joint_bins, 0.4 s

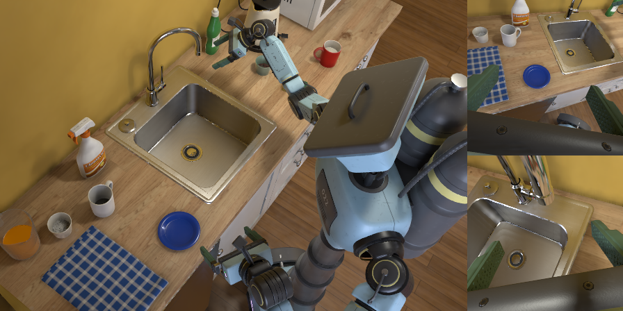R joints -8 42 70 83 -120 86 -43, 266 -752 389, 72 -14 -68, -19 -98 -1, 110. L joints 58 41 -26 127 -89 81 1, 388 93 620, 28 -78 -56, -95 -32 -2, 110. Torso joints 472. Camera 562 558 1733, -17 -53 -83, -98 17 10

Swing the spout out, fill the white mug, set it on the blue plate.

143 140 105 109 124 114 133 162 128 128 128 128 128 128 128 255 128
